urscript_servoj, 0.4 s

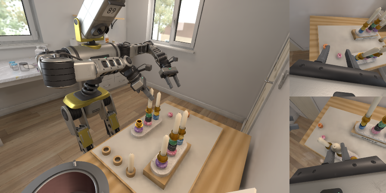R joints 100 19 -95 119 -122 66 72, 414 75 1027, 52 42 -74, 63 -78 0, 20. L joints 88 98 -92 136 -115 39 29, 422 303 1021, 74 -27 -61, -34 -94 0, 50. Torso joints 409. Base. Camera 782 -468 1372, -53 70 -47, 77 63 7
servoj([1.7499, 0.3229, -1.6659, 2.0784, -2.1351, 1.1504, 1.2500]) # right
rq_move(210) # right
servoj([1.5437, 1.7131, -1.6014, 2.3712, -1.9993, 0.6786, 0.5064]) # left
rq_move(139) # left
set_torso([0.409])
set_base([0.000, 0.000, 0.0000])

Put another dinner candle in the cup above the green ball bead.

servoj([1.7478, 0.3264, -1.6790, 2.0797, -2.1411, 1.1332, 1.2524]) # right
rq_move(255) # right
set_base([0.000, 0.000, -0.0002])
